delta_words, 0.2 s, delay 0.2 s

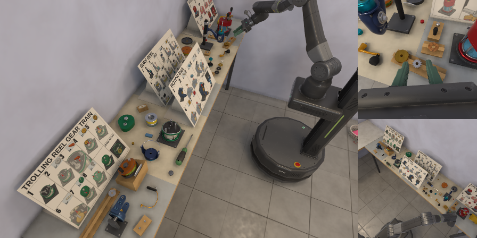R 438 937 1631, -73 68 3, 4 0 100, 35. Base. Camera 1822, 0 77 64, 100 0 0

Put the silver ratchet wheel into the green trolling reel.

R left 22 down 30 near 1
